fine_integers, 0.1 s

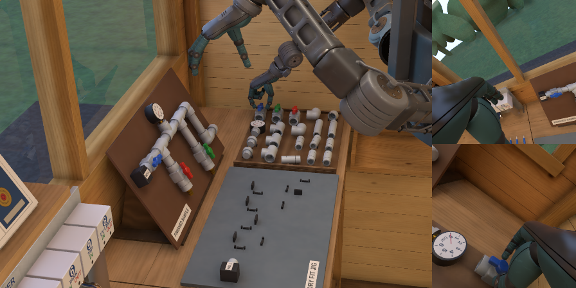R 361 -657 66, 1 0 -100, 95 -32 1, 19, tips 15 23 125, 15 70 125, 6 44 75, -10 40 66. L 566 143 554, 0 0 -100, -100 0 0, 96, tips 15 12 123, 21 -106 124, 4 -106 125, -13 -107 122. Base. Camera 686 1536 1107, -6 -88 -47, -99 10 -5
36117,-65650,6627,25469,18289,60,1877,1518,2302,12456,1481,7003,12520,615,4356,7455,-1026,4039,6619,56650,14264,55355,22217,-22198,-2,9600,1505,1197,12309,2111,-10564,12424,399,-10618,12530,-1256,-10691,12154,0,0,0

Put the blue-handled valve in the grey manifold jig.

36120,-65659,6659,25469,18284,57,777,1518,3402,12456,1581,6003,12520,651,4359,7442,-1023,4033,6554,56649,14267,55358,22217,-22198,-2,9600,1504,1195,12310,2112,-10563,12425,399,-10616,12531,-1257,-10692,12153,15,16,0
